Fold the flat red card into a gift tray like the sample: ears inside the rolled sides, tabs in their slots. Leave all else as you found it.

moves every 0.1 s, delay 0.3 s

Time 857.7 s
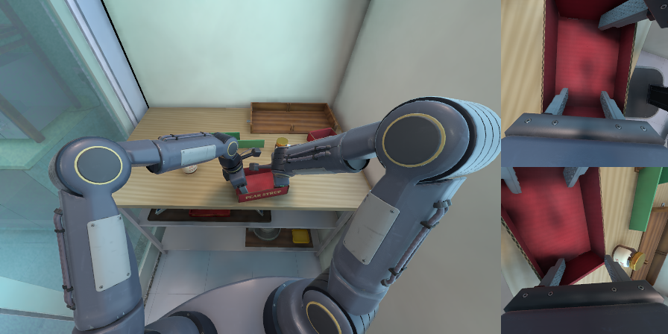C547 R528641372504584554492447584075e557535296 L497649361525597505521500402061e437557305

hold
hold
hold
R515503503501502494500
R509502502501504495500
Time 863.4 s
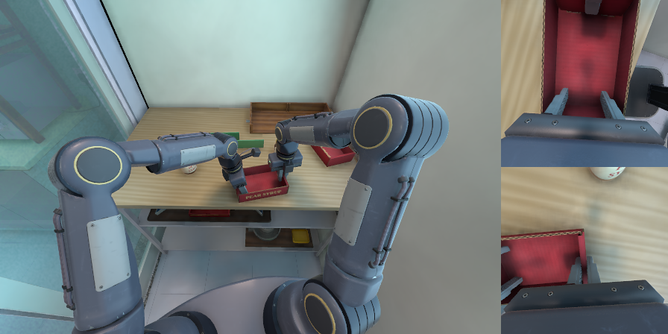C547 R533645369504600501598496521009e555542309 L496649361525597505521500402061e436557304

R502507500505500477504
R501507500504500481504
R500507500503499486504
R500507499502499491504
R500507499501499493504
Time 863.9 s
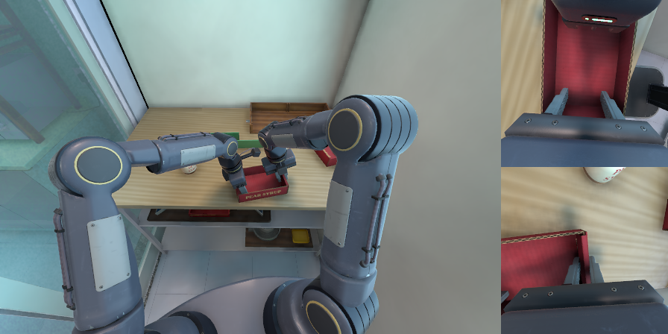C547 R534646369528596507594471520017e545541310 L496649361525597505521500402061e436557305

hold
R499507499501500494504
hold
hold
R499505499501500494513
R499504499
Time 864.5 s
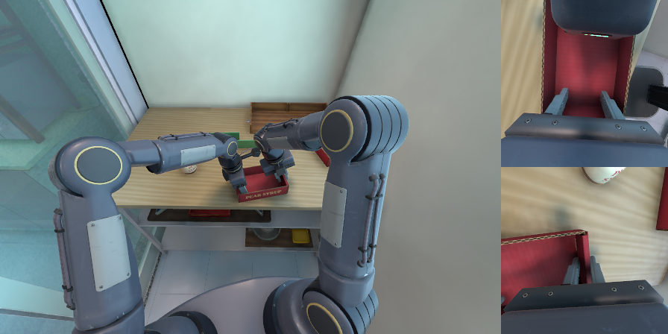C547 R534646369532594508592467520019e542542310 L496649361525597505521500402061e436557305

R500499500501500498500
R499498500500500502500
R499496500499500507500
R498493500498500512500
R498492500497500514497
